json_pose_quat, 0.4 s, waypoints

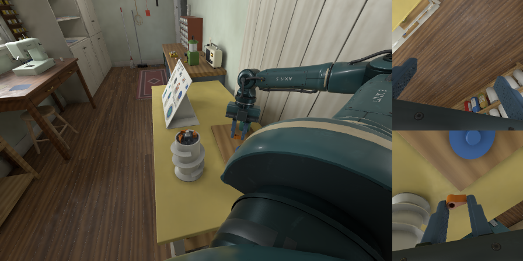R 264 -526 955, -7 18 -98, -94 -35 0, 27. L 408 81 1344, 0 0 -100, 0 100 0, 110. Base. Head -50 38. Camera 85 -66 1344, 51 -60 -62, -76 -64 0
{"right": {"position": [0.264, -0.526, 0.955], "rotation": [0.056, -0.819, 0.566, 0.080], "gripper": 0.027}, "left": {"position": [0.408, 0.081, 1.344], "rotation": [0.000, -0.001, 1.000, 0.000], "gripper": 0.110}, "base": [0.000, 0.000, 0.000], "head": [-0.870, 0.663]}

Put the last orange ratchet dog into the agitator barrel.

{"right": {"position": [0.331, -0.405, 1.031], "rotation": [0.043, -0.898, 0.429, 0.089], "gripper": 0.023}, "left": {"position": [0.409, 0.081, 1.344]}, "head": [-0.868, 0.663]}
